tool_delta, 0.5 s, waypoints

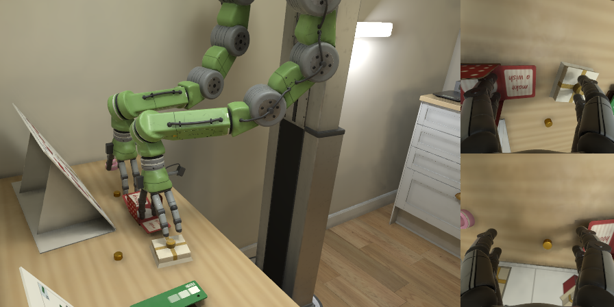R -308 576 1096, -10 99 13, 57 16 -81, 126, tips 18 -74 147, 18 72 147, -18 71 148, -18 -74 147. L -155 585 878, 12 98 -17, 57 -21 -79, 126, tips 18 74 147, 18 -73 147, -18 -74 147, -18 74 147. Base. Camera 625, 2 39 92, 100 -6 0

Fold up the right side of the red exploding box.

R499532466495501500500t500500500i500503499m500506497r500500500 L502500503498501500500i500499500m500499500r500501499 B500500500
